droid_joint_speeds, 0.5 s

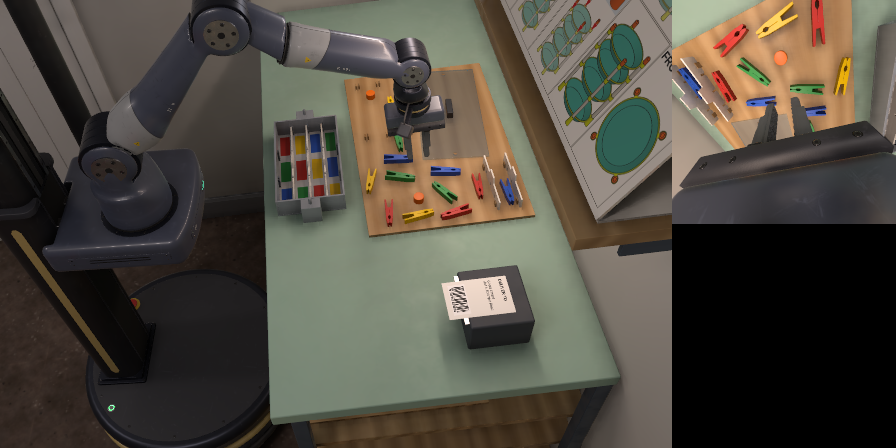R joints -4 51 58 0 66 -88, 651 43 941, 8 0 -100, -100 -3 -8, 22. Torso joints 494. Base. Camera 542 -936 1922, -5 63 -77, 100 -2 -8

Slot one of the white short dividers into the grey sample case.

[0.12, 0.66, -1.25, 0.02, 0.49, -0.10, 0.80, 0.000, 0.000, 0.000, 0.000]
